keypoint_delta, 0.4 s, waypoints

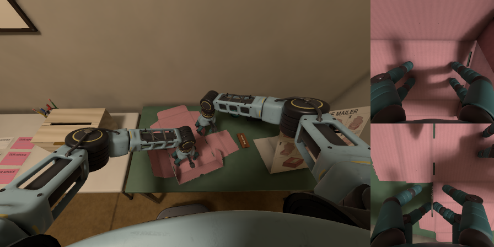R 106 641 408, 0 100 0, -93 0 -37, 38, tips 19 -27 131, 19 27 131, -19 7 127, -19 -7 127. L 0 688 261, 0 100 0, -93 0 -36, 70, tips 19 43 129, 19 -43 129, -19 -43 129, -19 43 129. Base. Head -8 55. Camera 703, 0 82 57, 100 0 0

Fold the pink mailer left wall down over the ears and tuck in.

R508492480503500501495500498t500500500i500500500m500488493r500513493 L498510499497501499505500502t501501501i500499501m500502501r500497500 E500500
